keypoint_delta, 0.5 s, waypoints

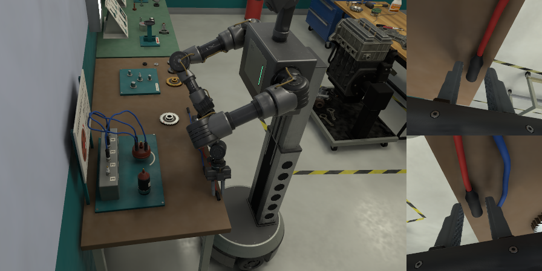R 83 1226 1469, -8 91 40, -98 0 -19, 31. L 170 1226 1018, 8 91 -40, 98 0 19, 31. Base. Camera 1251, 5 66 75, 100 -8 0

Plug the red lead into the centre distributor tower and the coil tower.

R502507500498501499499501499 L500507500500501500500501500 B500500500
